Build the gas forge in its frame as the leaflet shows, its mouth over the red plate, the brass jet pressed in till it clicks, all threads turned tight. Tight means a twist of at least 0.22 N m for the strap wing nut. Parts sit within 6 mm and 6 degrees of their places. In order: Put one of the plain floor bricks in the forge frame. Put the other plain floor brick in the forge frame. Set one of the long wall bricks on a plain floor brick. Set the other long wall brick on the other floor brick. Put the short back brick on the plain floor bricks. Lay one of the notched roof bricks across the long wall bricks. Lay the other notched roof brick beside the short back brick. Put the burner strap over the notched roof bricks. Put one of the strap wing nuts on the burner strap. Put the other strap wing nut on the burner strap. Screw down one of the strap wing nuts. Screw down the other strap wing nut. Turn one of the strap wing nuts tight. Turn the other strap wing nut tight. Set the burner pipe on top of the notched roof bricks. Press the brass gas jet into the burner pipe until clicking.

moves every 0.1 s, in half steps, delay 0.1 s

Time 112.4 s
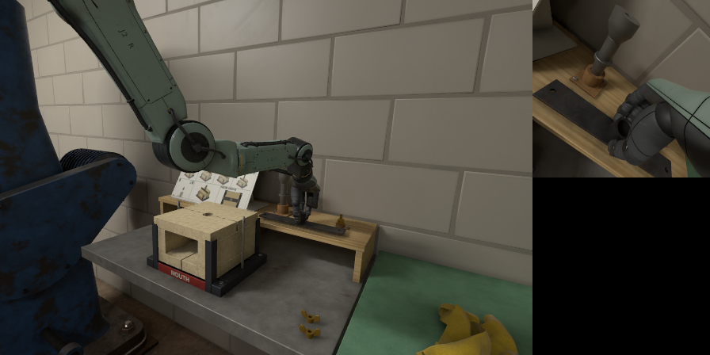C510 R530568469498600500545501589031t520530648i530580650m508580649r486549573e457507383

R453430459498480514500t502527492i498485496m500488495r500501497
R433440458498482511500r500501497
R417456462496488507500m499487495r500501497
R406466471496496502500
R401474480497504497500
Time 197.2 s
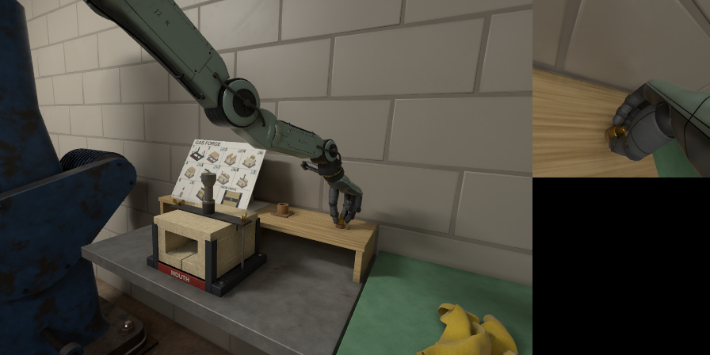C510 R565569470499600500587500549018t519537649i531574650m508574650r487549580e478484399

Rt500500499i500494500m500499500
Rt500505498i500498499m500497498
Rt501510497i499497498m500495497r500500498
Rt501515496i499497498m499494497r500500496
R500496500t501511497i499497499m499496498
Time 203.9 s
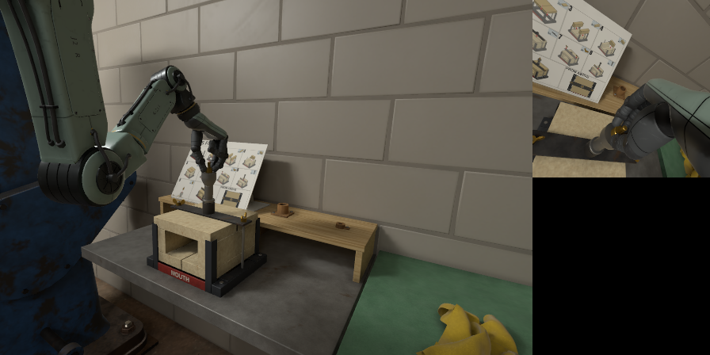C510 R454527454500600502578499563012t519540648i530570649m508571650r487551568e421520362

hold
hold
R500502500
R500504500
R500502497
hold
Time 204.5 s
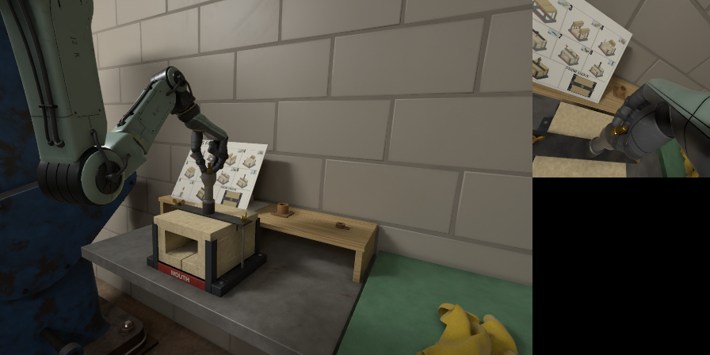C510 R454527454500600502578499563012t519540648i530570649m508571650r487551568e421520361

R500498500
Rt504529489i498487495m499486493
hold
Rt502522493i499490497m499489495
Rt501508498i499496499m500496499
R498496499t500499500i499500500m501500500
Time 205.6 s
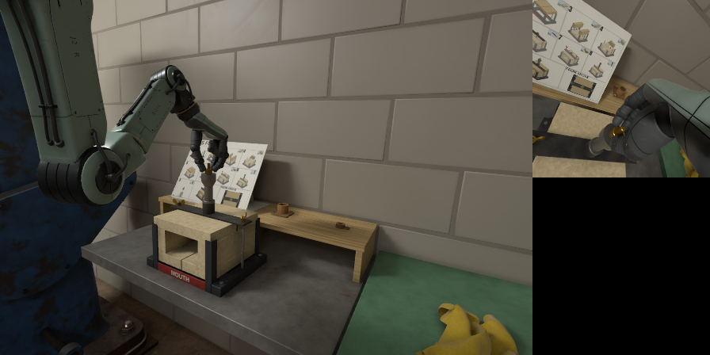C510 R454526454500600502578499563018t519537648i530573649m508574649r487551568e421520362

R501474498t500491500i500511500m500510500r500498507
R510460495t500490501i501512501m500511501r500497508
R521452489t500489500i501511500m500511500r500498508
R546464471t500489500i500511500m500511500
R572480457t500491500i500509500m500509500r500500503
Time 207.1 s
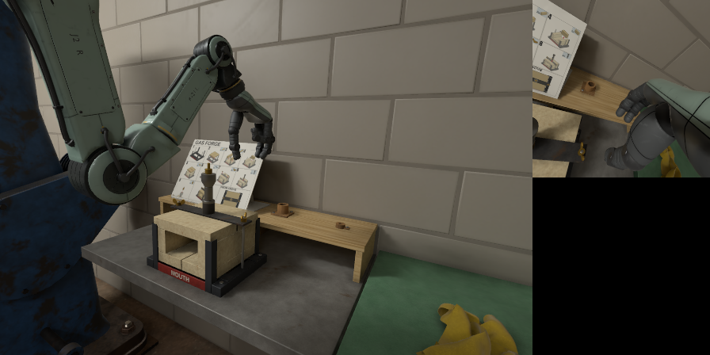C510 R487514435500600502578499563060t519517648i531595650m508596650r487548580e430519364

hold
hold
hold
hold
hold
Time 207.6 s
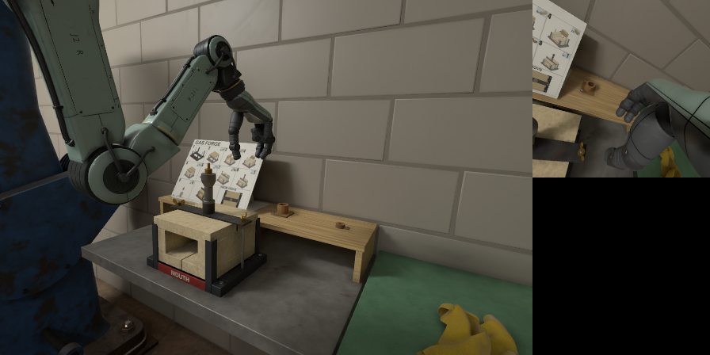C510 R487514435500600502578499563060t519517648i531595650m508596650r487548580e430519364

hold
hold
hold
hold
hold
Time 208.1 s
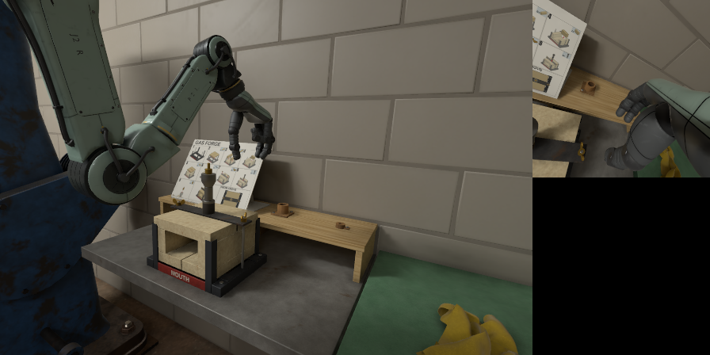C510 R487514435500600502578499563060t519517648i531595650m508596650r487548580e430519364

done
